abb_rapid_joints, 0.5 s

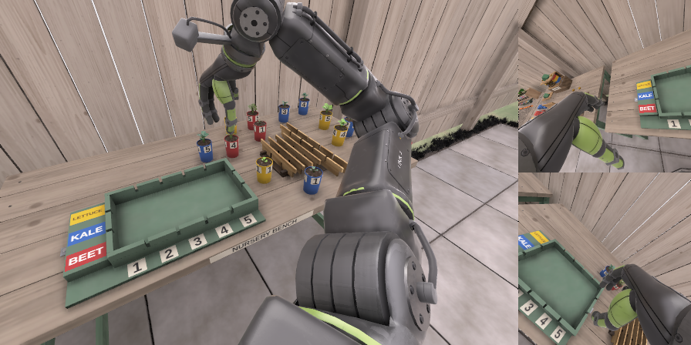R joints 143 85 -100 117 86 -102 46, 364 -413 1077, -1 1 -100, 95 -31 -1, 48, tips 15 15 124, 24 76 125, 6 79 125, -10 40 66, -21 39 60. L joints 126 13 -83 94 90 -97 81, 426 -30 1124, 0 0 -100, -100 0 0, 96, tips 15 12 123, 21 -106 124, 4 -106 125, -13 -107 122, -28 -104 102. Torso joints 306. Base. Head -59 38. Camera 66 -76 1287, 41 -67 -61, -85 -52 0
T_ROB_R: MoveAbsJ [143.0,85.1,-99.8,117.4,86.1,-102.0,46.1], vmax, fine, tool0;
T_ROB_R: g_MoveTo 48.0;
T_ROB_R: Set_thumb [15.0,14.6,124.5];
T_ROB_R: Set_index [23.8,75.7,125.5];
T_ROB_R: Set_middle [6.1,79.4,125.5];
T_ROB_R: Set_ring [-9.7,40.1,66.2];
T_ROB_R: Set_little [-21.4,39.2,59.8];
T_ROB_L: MoveAbsJ [126.4,13.0,-82.7,94.1,90.0,-97.2,81.2], vmax, fine, tool0;
T_ROB_L: g_MoveTo 96.0;
T_ROB_L: Set_thumb [15.1,12.0,123.1];
T_ROB_L: Set_index [21.1,-105.7,124.2];
T_ROB_L: Set_middle [4.0,-106.2,125.3];
T_ROB_L: Set_ring [-12.5,-106.9,121.5];
T_ROB_L: Set_little [-28.1,-104.4,102.2];
Set_torso [305.6];
Set_base [0.0,0.0,0.0];
Set_head [-58.7,37.7];

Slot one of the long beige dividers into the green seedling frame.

T_ROB_R: MoveAbsJ [136.7,91.3,-101.8,114.8,71.9,-103.8,54.9], vmax, fine, tool0;
T_ROB_R: g_MoveTo 16.1;
T_ROB_R: Set_thumb [15.0,32.0,124.5];
T_ROB_R: Set_index [24.0,61.8,125.6];
T_ROB_R: Set_middle [6.0,61.6,125.6];
T_ROB_R: Set_ring [-9.8,40.4,66.3];
T_ROB_R: Set_little [-21.0,39.3,60.4];
Set_base [0.0,-0.1,0.0];
